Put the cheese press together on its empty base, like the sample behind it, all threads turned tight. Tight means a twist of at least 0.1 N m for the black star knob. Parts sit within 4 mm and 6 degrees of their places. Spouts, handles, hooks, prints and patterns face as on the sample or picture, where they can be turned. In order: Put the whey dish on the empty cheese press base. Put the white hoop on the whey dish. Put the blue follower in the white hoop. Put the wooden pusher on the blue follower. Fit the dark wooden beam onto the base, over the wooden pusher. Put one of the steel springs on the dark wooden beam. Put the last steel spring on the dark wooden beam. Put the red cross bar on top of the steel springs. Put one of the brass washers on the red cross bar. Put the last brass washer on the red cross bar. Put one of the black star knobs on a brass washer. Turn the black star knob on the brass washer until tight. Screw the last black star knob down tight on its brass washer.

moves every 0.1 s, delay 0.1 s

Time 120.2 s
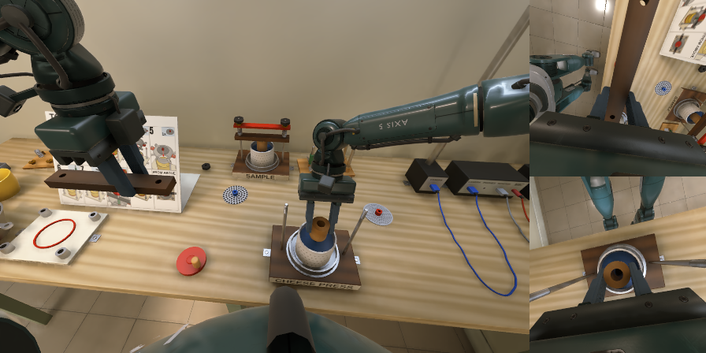C542 R532605317496591460400500508039e586520298 L448559309500600500508500600029e381512274 E505542

R500504500
R500504500
R500503500
hold
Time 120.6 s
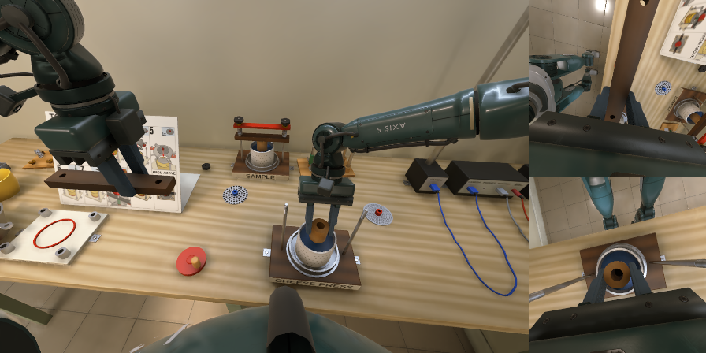C542 R532607317497591459400500508039e585521299 L448559309500600500508500600029e381512274 E505542

hold
hold
R500503500
R500506500
R500507500
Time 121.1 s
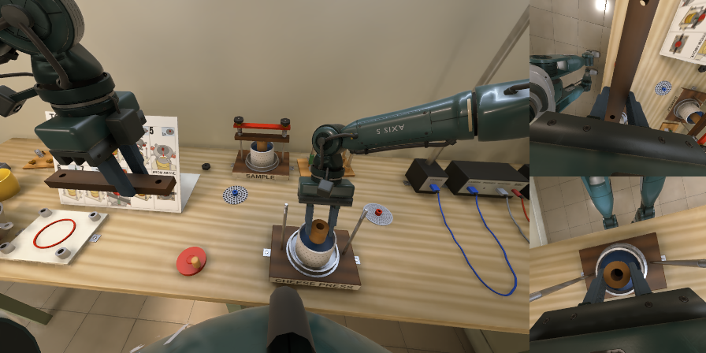C542 R532608317497591459400500508039e585521299 L448559309500600500508500600029e381512274 E505542

R500506500
R500504500
hold
hold
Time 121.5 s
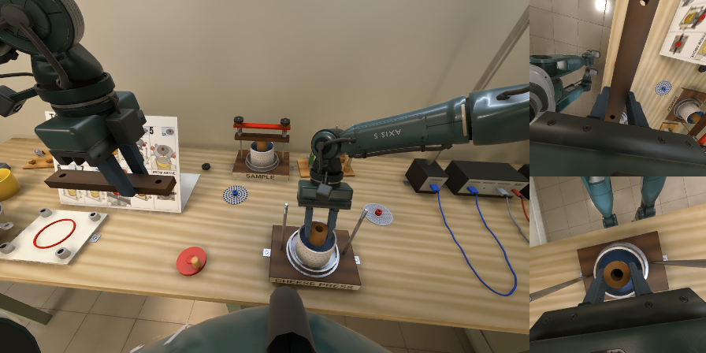C542 R532610318497591459400500508039e585522299 L448559309500600500508500600029e381512274 E505542

hold
R500500500500500500514
hold
hold
hold
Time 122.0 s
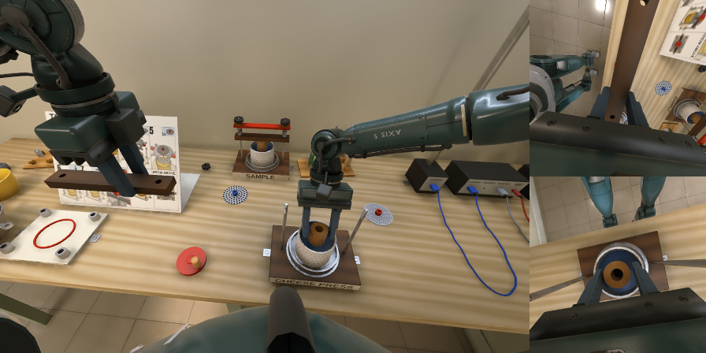C542 R532610318497591459400500508053e585522299 L448559309500600500508500600029e381512274 E505542

hold
hold
R500490499
R500479499
R500473500
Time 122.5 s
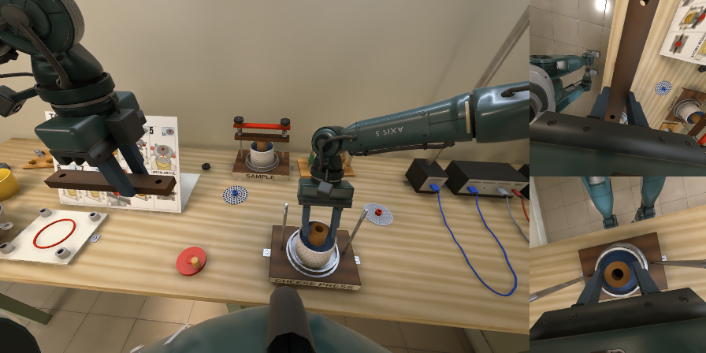C542 R532606317497591459400500508053e586520298 L448559308500600500508500600029e381512273 E505542

R500471500500499500500
R500471500501494502500
R500473500502489505500
R500476501503486506500
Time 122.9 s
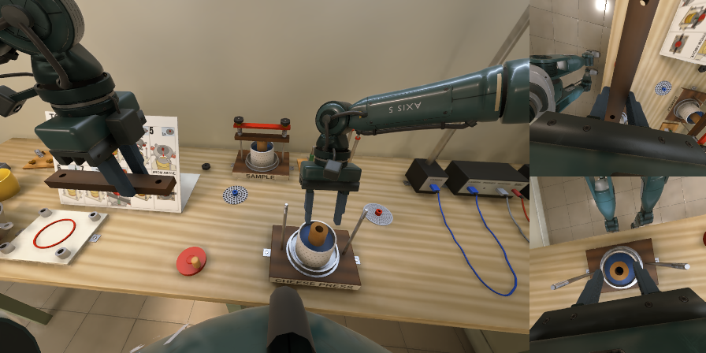C542 R532593317497592461400496499053e588514295 L448559309500600500508500600029e381512274 E505542

R500478501503484506500
R500480501503484506500
R501480500503484506500
R501480500503484506500e504491494
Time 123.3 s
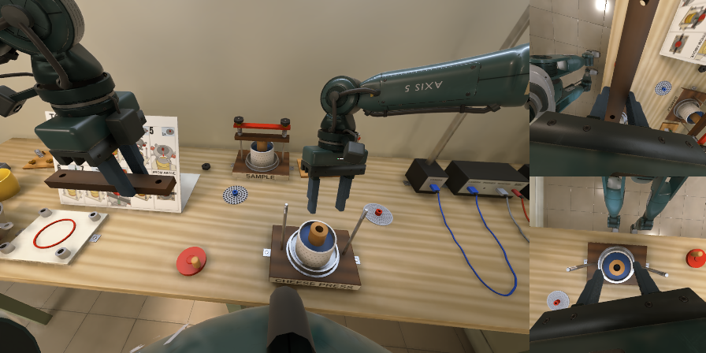C542 R532584318497593465404488475053e591511293 L448559308500600500508500600029e381512273 E505542

R501481500503484506500
R503482499503484505500
R505484498503484505500
R506485498503483505500
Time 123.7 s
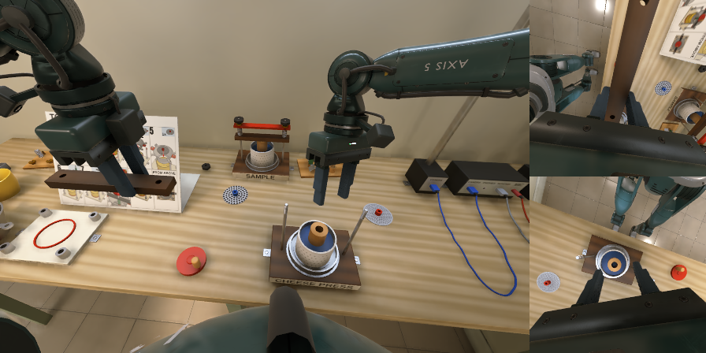C542 R533576317498595468415482451053e593509290 L448559309500600500508500600029e381512274 E505542

R508486497503483505500
R509488496503484505500
R511490495503484505500
R512492495503483504500
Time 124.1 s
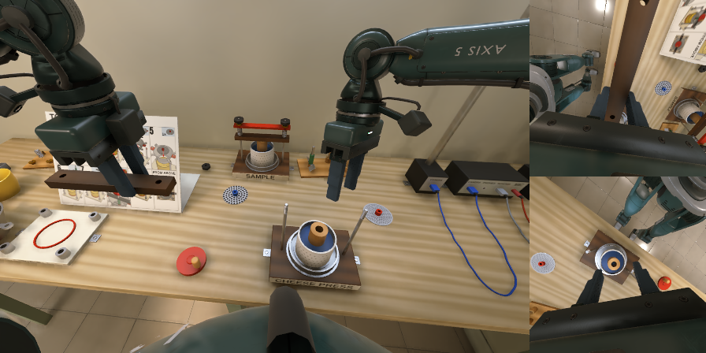C542 R537570316498596472431478430053e599508286 L448559309500600500508500600029e381512274 E505542

R513493494503483504500
R516494493503484504500
R517495492503484504500e517500486
R518497492503483504500
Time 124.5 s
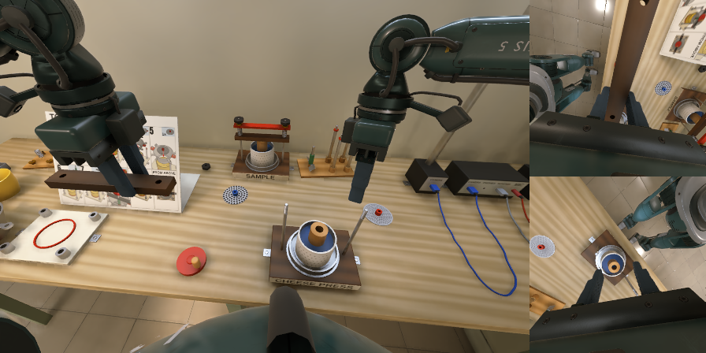C542 R544568313498597477453478414053e606509281 L448559309500600500508500600029e381512274 E505542

R518498492503483503500
R519498491503483503500
R519497492503483503500 L502500500
R518497492503483503500 L511501501
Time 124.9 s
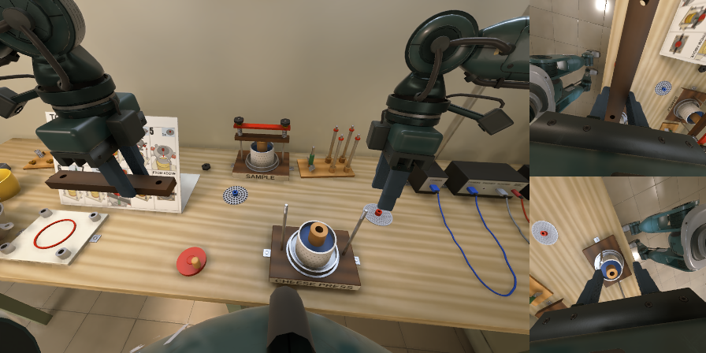C542 R552567309498598481478481404053e614512275 L448560308500600500508500600029e381512274 E505542

R519497491503483502500 L522503502
R519497491503483502500 L534505503
R519497492503483503500 L543506504
R519498492502483502500 L548507504e540481529
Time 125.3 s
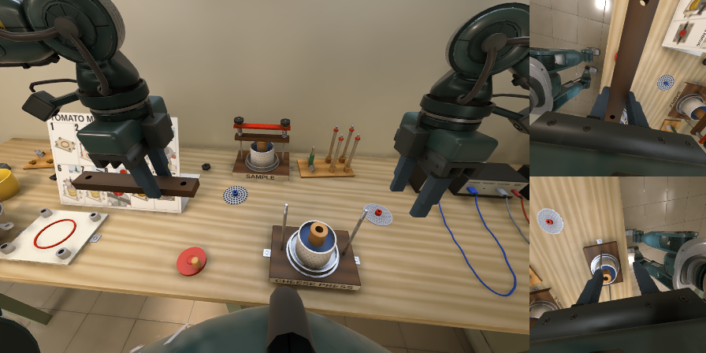C542 R560565305499599486505486401053e621516267 L462562310500600500508500600029e392506284 E505542

R519498492502483502500 L551508504500500500500e544482528
R519497491503483502500 L551508505e547487527
R518497491503483502500 L552507505
R518497492503483501500 L552507505
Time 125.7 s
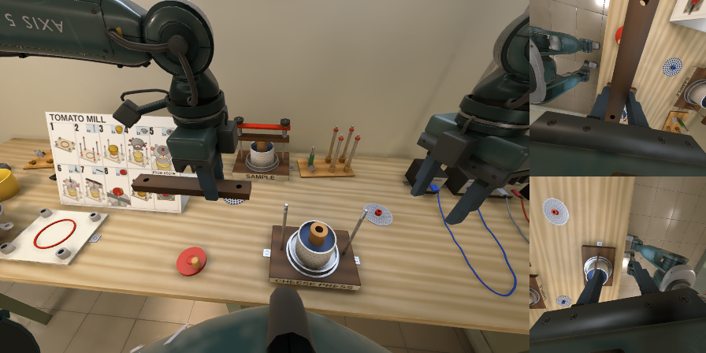C542 R569564302499599489531490405053e626520259 L485565312500600500508500600029e412500296 E505542

R519497492503483501500 L551508505
R519497491503483501500e509507479 L552508505
R518497492503483501500 L552507505
R518498492503483500500 L551507504e551502507
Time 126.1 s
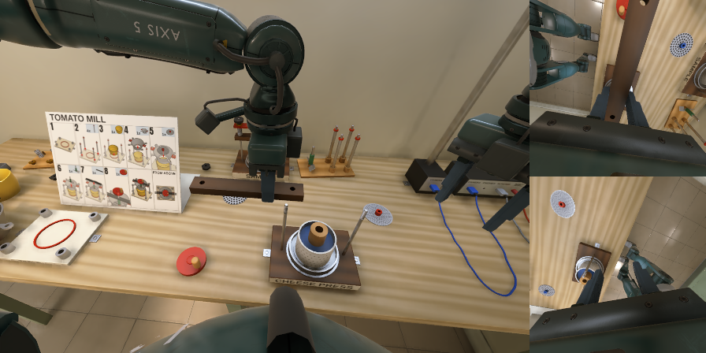C542 R577563298499600494555495416053e631523250 L508569314500600500508500600029e434501304 E505542

R519498492502483500500 L551507505
R519497491502483500500 L551508505501500500500
R518497491503483500500 L550509505
R517497492503484500500 L546511505
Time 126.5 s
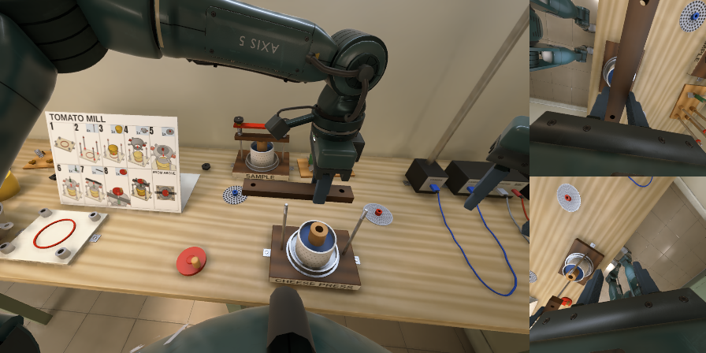C542 R585561294500600498575499433053e634528242 L530572316499600500508500600029e457504305 E505542

R514497494502486500500 L538514504
R508499497501492500500 L522516503
L508515503
L501509502
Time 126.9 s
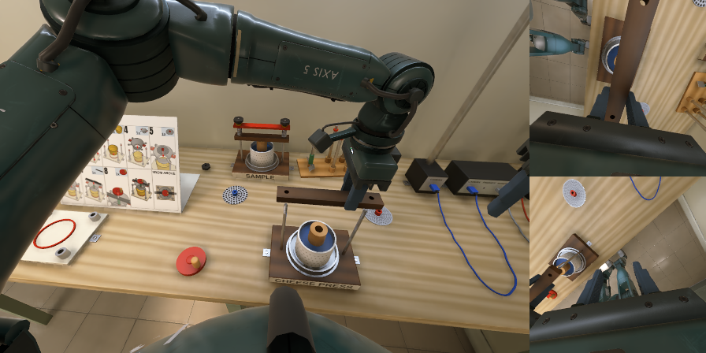C542 R590561293500600500583500444053e635531237 L541579317500600500508500600029e468510305 E505542

L499503501
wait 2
L500500500
L500502500
L500504499
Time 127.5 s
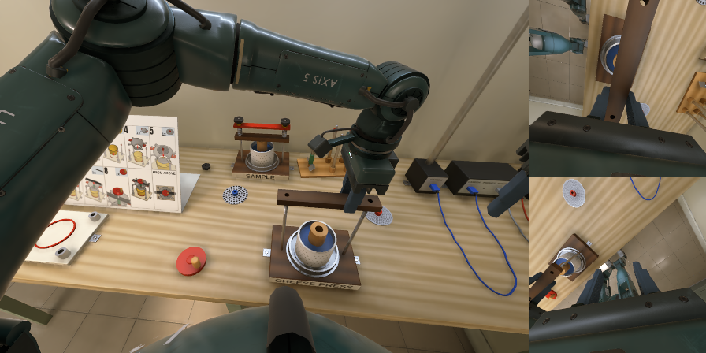C542 R590561293500600500583500443053e635531238 L541580317500600500508500600029e468511305 E505542

L500505499
L500505499501499500500
L500505499
L500504500500500500500
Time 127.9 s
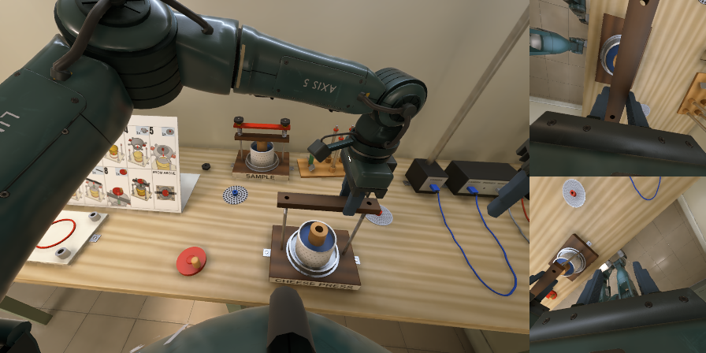C542 R589561293500600500582500443053e635531238 L541582317500600501507499600029e469511305 E505542

L500504500
L500504500
L500504500
L500503500
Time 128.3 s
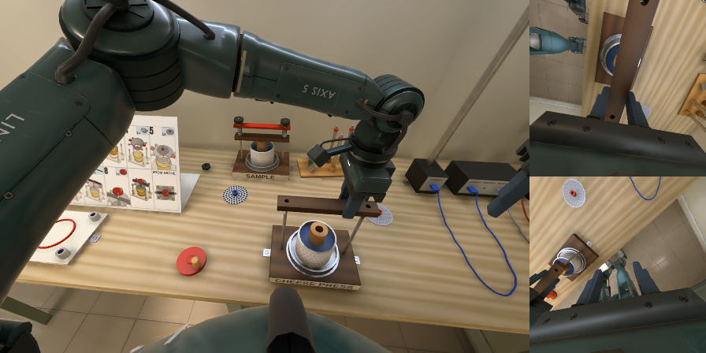C542 R589561293500600500582500443053e635531238 L541584317500600501507499600029e469512306 E505542

hold
hold
L500508500
L500516500
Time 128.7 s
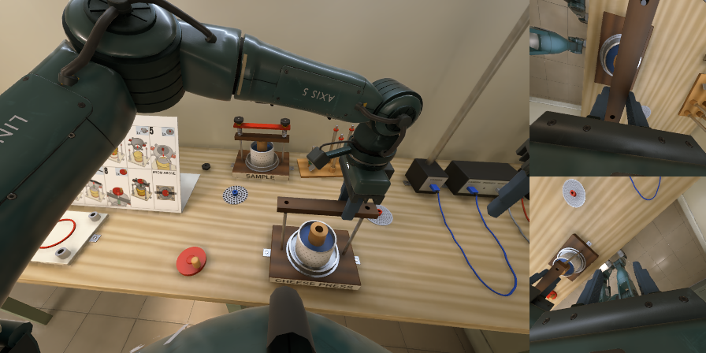C542 R589561293500600500582500443053e635531238 L541585317500600501507499600029e469513306 E505542

L500519500e503506501
L500519500
L500519500
L500521500
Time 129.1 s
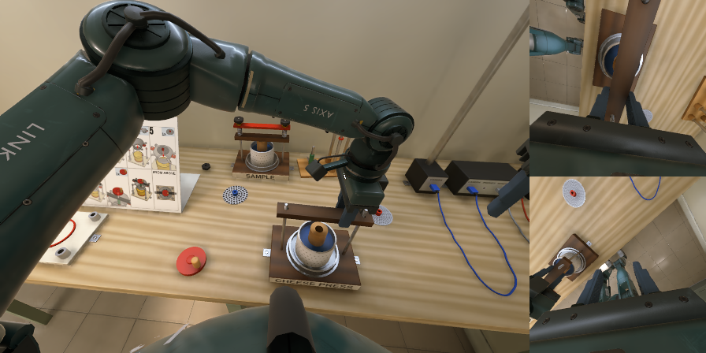C542 R589561293500600500582500443053e635531238 L541592317499600501507499600030e471516306 E505542

L500528500
L500534500
L499535499499500501504
L499533499
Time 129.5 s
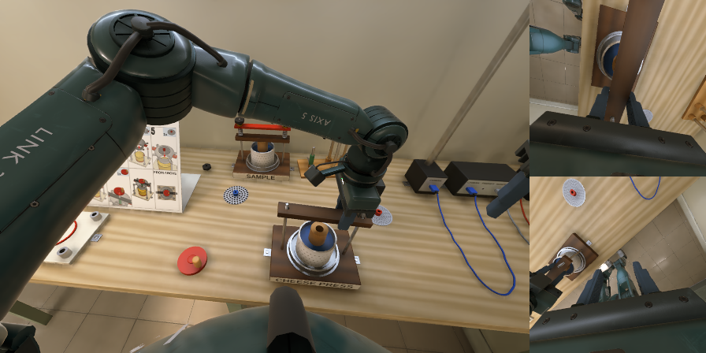C542 R590561293500600500582500443053e635531238 L542595318501600502507498600030e471518308 E505542

hold
R502502503 L501501503500500500500
hold
hold
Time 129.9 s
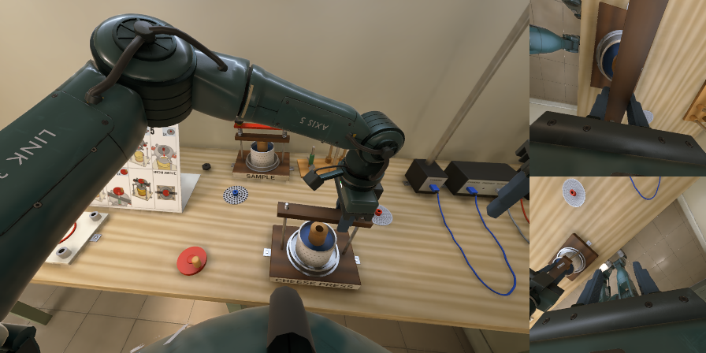C542 R590561293500600500582500443053e635531237 L542596317502600502507498600030e470517307 E505542

hold
R500500501
L501501502
hold
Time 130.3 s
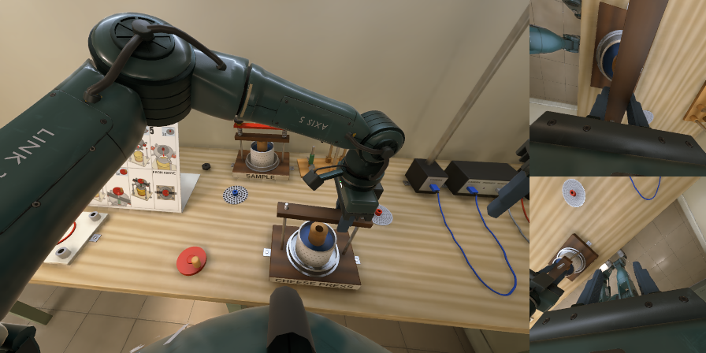C542 R589561293500600500582500443053e635531238 L542596317502600502507498600030e470517307 E505542

L500500501
hold
L501498501499500498500
L501496501499500497500
R500500500 L501495501499500495500
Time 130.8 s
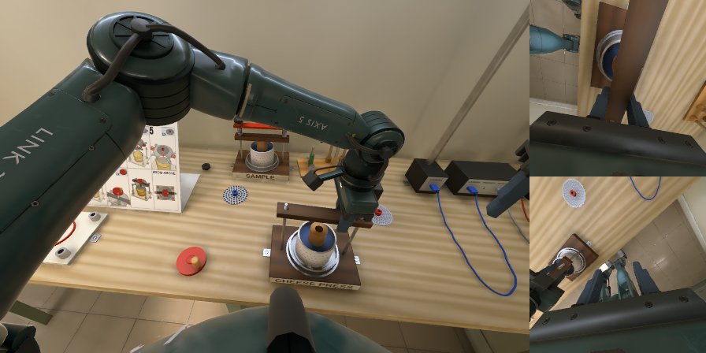C542 R589561293500600500582500443053e635531238 L542595317503600502507498600030e469517307 E505542

L500496500499501496500
L500496500500500497500
L501497500500500498500
hold
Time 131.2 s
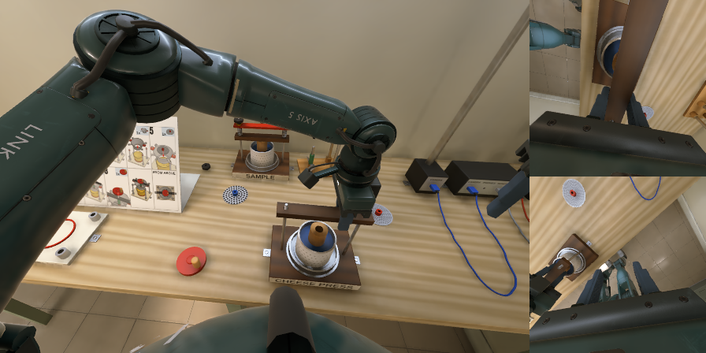C542 R589561293500600500582500443053e635531237 L542594317508600501507498600030e466516308 E505542

hold
hold
L500499499500500499500
hold
L500501499499499499500
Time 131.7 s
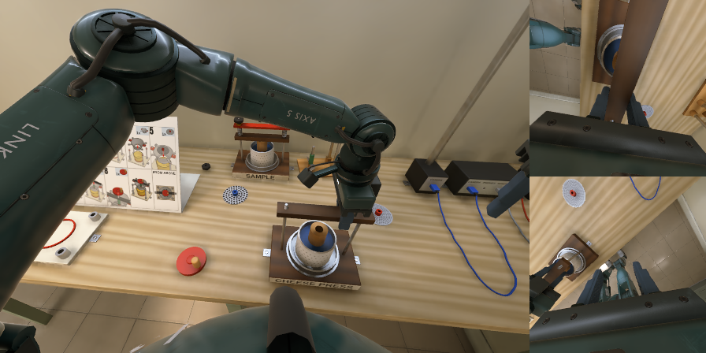C542 R589561293500600500582500443053e635531238 L542593317510600501508498600030e465516308 E505542

L500503500
L500505500500500500500
L500505500
L499505499
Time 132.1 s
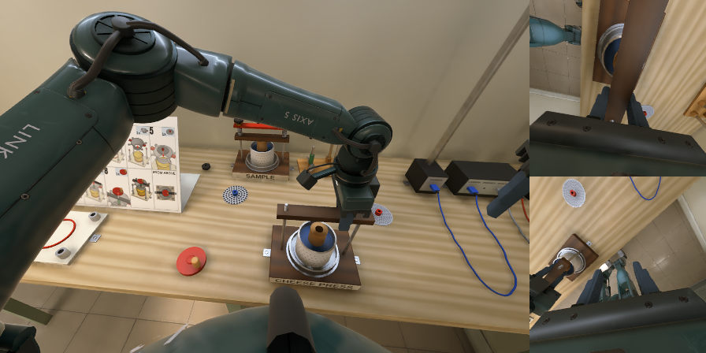C542 R589561293500600500582500443053e635531237 L542595317510599500507499600030e465517309 E505542

L499506500
L500506500
L500506500
L500505500
